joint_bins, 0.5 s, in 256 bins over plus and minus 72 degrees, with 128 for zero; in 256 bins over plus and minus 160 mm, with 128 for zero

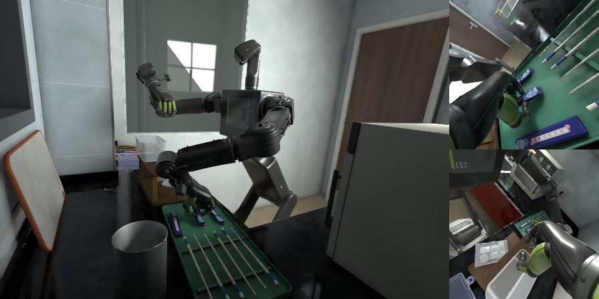R joints 77 34 -47 95 112 -102 -36, 408 -111 1109, -9 -3 -100, -26 96 0, 11, tips 17 28 106, 17 66 108, 6 44 74, -10 40 66, -22 39 60. L joints 73 33 -92 65 101 -107 -164, 445 250 817, -4 -15 -99, 97 -25 -1, 8, tips 17 -30 106, 18 -63 108, 6 -44 67, -10 -41 61, -21 -40 55. Torso joints 422. Base. Camera 807 833 1214, -60 -77 -23, -80 60 7

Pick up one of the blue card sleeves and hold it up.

129 128 128 128 128 128 128 30 128 128 128 128 128 128 128 128 128 128 128 128 128 128 128 150 132 116 141 144 122 140 13 128 128 128 128 127 128 128 128 127 128 127 127 128 128 127 126 128 128 128
